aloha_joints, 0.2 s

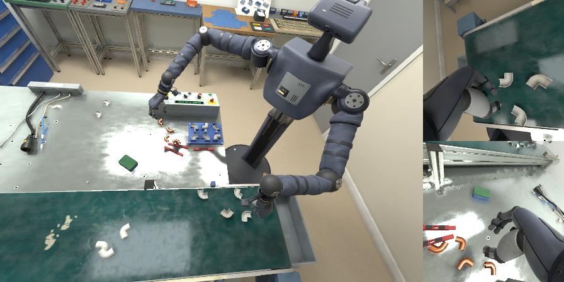R joints 65 79 -92 85 82 -28 23, 524 -502 192, -1 16 -99, 99 -16 -4, 34, tips 15 22 125, 24 71 126, 7 71 125, -10 40 66, -21 40 59. L joints 51 26 -44 84 41 -115 106, 565 196 242, -19 -39 -90, -25 -87 43, 4, tips 15 -33 124, 16 -61 125, 6 -43 74, -10 -40 66, -21 -39 60. Torso joints 826. Base. Camera 897 132 1011, -47 -30 -83, -68 72 13
[0.893, 0.453, -0.776, 1.469, 0.711, -2.005, 1.845, 0.04, 0.015, -0.033, 0.124, 0.016, -0.061, 0.125, 0.006, -0.043, 0.074, -0.010, -0.040, 0.066, -0.021, -0.039, 0.060, 1.135, 1.382, -1.602, 1.490, 1.439, -0.484, 0.400, 0.35, 0.015, 0.022, 0.125, 0.024, 0.071, 0.126, 0.007, 0.071, 0.125, -0.010, 0.040, 0.066, -0.021, 0.040, 0.059, 0.826, 0.000, 0.000, 0.000]

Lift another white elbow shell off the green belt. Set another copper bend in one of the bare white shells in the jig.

[1.001, 0.362, -0.948, 1.231, 0.715, -1.952, 2.110, 0.04, 0.015, -0.033, 0.124, 0.016, -0.060, 0.125, 0.006, -0.043, 0.074, -0.010, -0.040, 0.066, -0.021, -0.039, 0.059, 1.049, 1.339, -1.648, 1.407, 1.207, -0.391, 0.679, 0.35, 0.015, 0.022, 0.125, 0.024, 0.071, 0.125, 0.007, 0.071, 0.125, -0.010, 0.040, 0.066, -0.022, 0.040, 0.059, 0.825, 0.000, 0.000, 0.000]
